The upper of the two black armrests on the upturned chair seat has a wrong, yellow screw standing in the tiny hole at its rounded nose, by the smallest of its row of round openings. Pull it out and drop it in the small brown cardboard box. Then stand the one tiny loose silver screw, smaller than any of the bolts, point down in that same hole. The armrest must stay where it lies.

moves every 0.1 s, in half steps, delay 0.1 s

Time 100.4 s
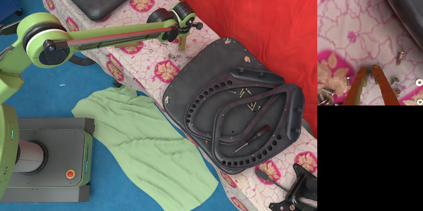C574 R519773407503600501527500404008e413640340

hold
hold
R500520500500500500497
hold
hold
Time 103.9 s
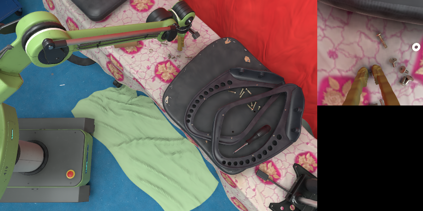C574 R518773407502600499460500408008e412639340

R498500499
R500502500
R500506500
hold
hold
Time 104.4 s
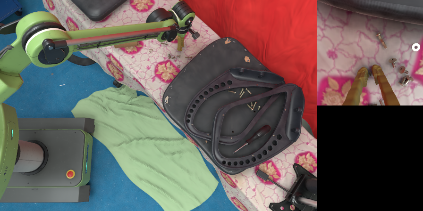C574 R518773407502600499460500408008e413639340

R500506500500500500497
hold
hold
hold
hold
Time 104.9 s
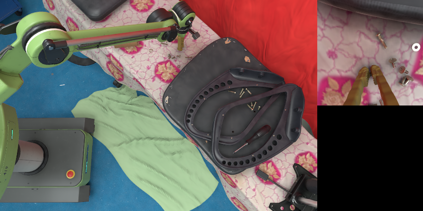C574 R518773407502600499460500408002e413639340

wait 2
R500504500
hold
R499502502
hold
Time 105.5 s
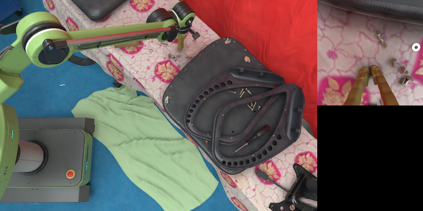C574 R518773407502600499460500408002e413639340

hold
R500506500
R500510500
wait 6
R500506500500500500503
R500504500
hold
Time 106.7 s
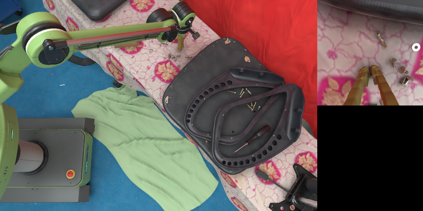C574 R518773407501600499460500408003e413639340

hold
R500504503
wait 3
R500502503
hold
hold
R499502502501500498495
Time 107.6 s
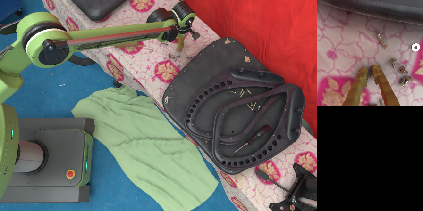C574 R518773407501600499460500408007e413639340

R499500502
hold
R500498500500500500495
hold
